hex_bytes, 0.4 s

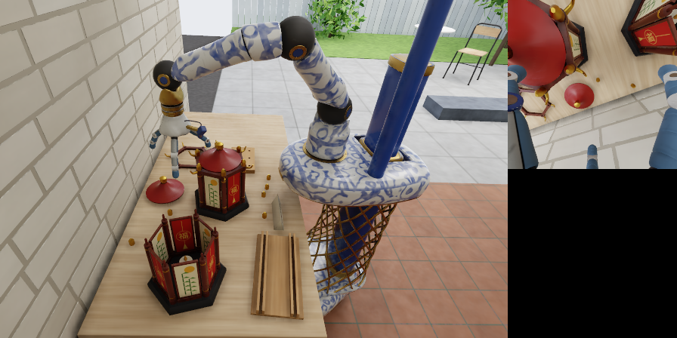R -207 508 731, 0 100 1, -81 1 -59, 142, tips 0 -100 135, 87 50 135, -86 50 135. Base. Camera 765, 3 60 80, 100 -4 0

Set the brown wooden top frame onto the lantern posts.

39F67594F8007FD86B0008008008007F3801800800800800800800800
